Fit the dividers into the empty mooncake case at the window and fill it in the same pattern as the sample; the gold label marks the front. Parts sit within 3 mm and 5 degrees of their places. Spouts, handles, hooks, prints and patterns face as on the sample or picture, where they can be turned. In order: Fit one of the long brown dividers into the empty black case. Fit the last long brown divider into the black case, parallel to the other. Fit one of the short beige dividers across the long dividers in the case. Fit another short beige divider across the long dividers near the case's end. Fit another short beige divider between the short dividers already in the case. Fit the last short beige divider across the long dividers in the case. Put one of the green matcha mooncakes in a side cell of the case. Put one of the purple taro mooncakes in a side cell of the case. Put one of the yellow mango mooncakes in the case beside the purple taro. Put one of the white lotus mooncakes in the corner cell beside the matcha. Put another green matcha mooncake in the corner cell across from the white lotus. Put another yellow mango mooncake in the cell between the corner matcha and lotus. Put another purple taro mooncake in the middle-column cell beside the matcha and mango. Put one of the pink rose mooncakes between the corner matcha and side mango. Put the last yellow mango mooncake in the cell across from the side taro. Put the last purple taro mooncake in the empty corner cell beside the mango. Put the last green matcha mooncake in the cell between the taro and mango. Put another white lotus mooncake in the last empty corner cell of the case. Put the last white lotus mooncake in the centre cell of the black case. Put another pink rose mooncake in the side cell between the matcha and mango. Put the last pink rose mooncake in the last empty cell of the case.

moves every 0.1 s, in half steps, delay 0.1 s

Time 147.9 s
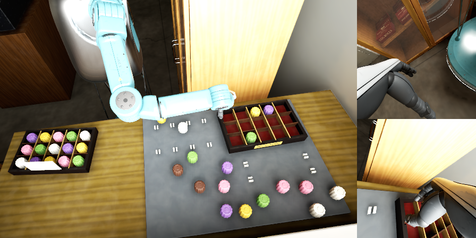C554 R530684388501600500554500584027t515518624i515575625m507543574e446633358 L389787565468594490411466471096t515512623i521394624m504394625e364665556

R385502476500496503500
R387504477500494503500
R394510480
R406516484500496503500
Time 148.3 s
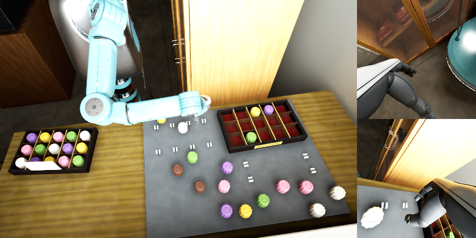C554 R507685384501600500551500586027t515518624i515575625m507543574e423637361 L389787565468594490411466471096t515512623i521394624m504394625e364665556

R431524488
R458526493502496501500
R481518496500498500500
hold
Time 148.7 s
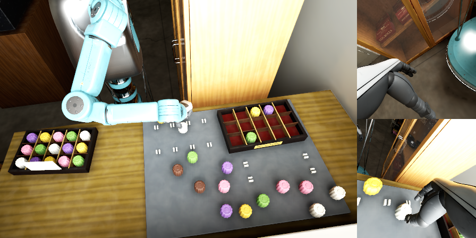C554 R494689381500600500549499587027t515518624i515575625m507543574e414639364 L389787565468594490411466471096t515512623i521394624m504394625e364665556

hold
hold
R500514500t500499500i500502500
R500528500e502502501
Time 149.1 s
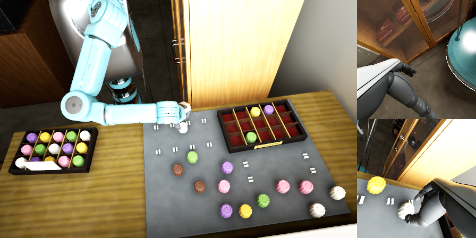C554 R493690381500600500550500587027t515518624i515576625m507543574e414639365 L389787565468594490411466471096t515512623i521394624m504394625e364665556

R500528500
R500518500t500499500
R500510500
hold
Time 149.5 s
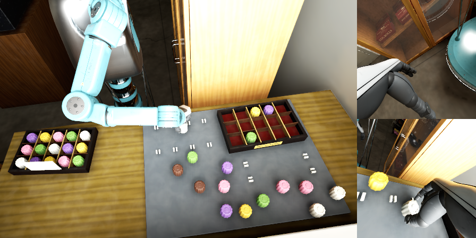C554 R493695381500600500550500587029t515517624i515577625m507543574e414639365 L389787565468594490411466471096t515512623i521394624m504394625e364665556

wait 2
Rt500505500i500495500
R500502500
Rt500505500i500495500
Rt500504500i500495500
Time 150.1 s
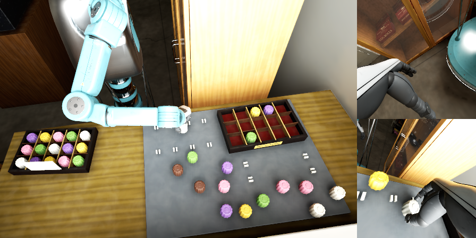C554 R493695381500600500550500587024t515520624i515574625m507543574e414640365 L389787565468594490411466471096t515512623i521394624m504394625e364665556

Rt500504500i500495500
Rt501500500i500498500
Rt501504499i501495499m500500498
Rm500500497
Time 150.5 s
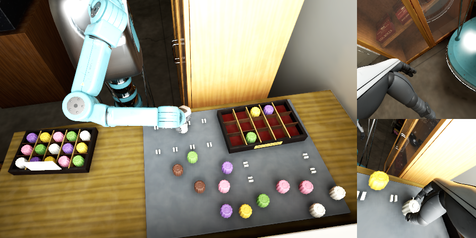C554 R493695381500600500550500587020t515522624i515570626m507543574e414640365 L389787565468594490411466471096t515512623i521394624m504394625e364665556

R500494500t500507499i501494499m500500497
R500486500m500500497
R500466500m500500497
R504450498m500500497
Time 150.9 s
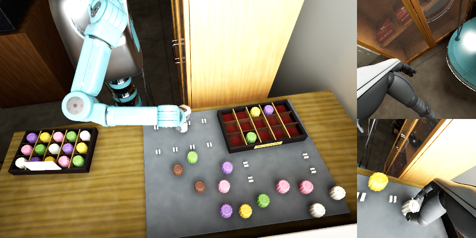C554 R493692381500600500550500587019t515523624i516570626m507544570e414639364 L389787565468594490411466471096t515512623i521394624m504394625e364665556

R530442490500502500500t500505499m500500497
R559444479500504500500
R583460470502506501500
R595480467500506500500
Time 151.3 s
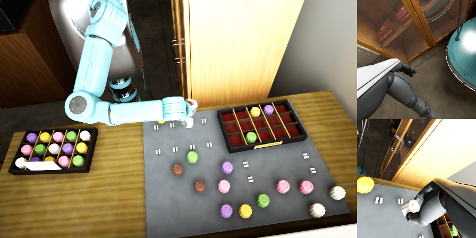C554 R504681377500600500552500585019t515523624i516570626m507544567e424635359 L389787565468594489411466471096t515512623i521394624m504394625e364665556

R599492465500506500500
R601498463500506500500
R602500464500506500500e597464488
R598502466498506499500e598456494
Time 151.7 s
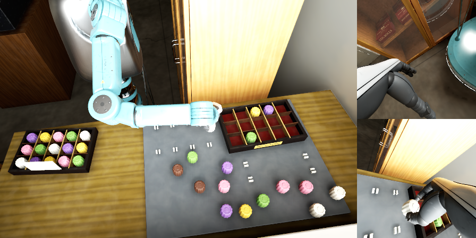C554 R526680370499600501556500583019t515523624i516570626m507544567e446629356 L389787565468594490411466471096t515512623i521394624m504394625e364665556

R586504470498506499500
R572506474
R560510477500504497500
R547512481500504497500
